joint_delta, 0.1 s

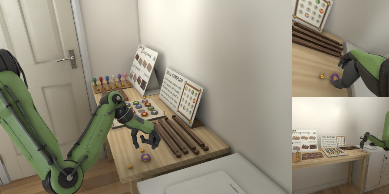R joints 1 30 123 -102 56, 434 -348 62, 0 0 -100, 63 -78 0, 47, tips 15 16 125, 24 78 126, 6 78 126, -10 40 66. Torso joints 688. Base. Camera -76 -845 561, 67 63 -39, 66 -75 -7

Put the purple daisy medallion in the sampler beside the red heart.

R504497495500496500t500500500r500500500 B496500486
